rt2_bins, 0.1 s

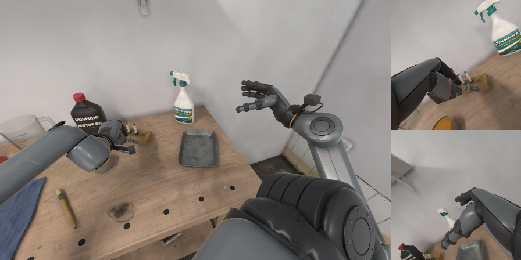R 291 -496 286, 92 36 -17, 39 -90 19, 96, tips 17 -13 122, 29 106 124, 6 107 125, -18 107 121. L 615 -211 109, 38 -33 -87, -72 49 -50, 0, tips 17 -35 124, 24 -56 125, 6 -45 64, -14 -42 56. Camera 107 -64 526, 51 -57 -65, -75 -67 0

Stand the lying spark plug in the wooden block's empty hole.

0 128 128 128 128 128 128 0 128 128 128 128 128 128 128 128 128 128 128 128 130 123 131 134 119 119 255 128 128 128 128 128 128 128 128 128 128 128 128
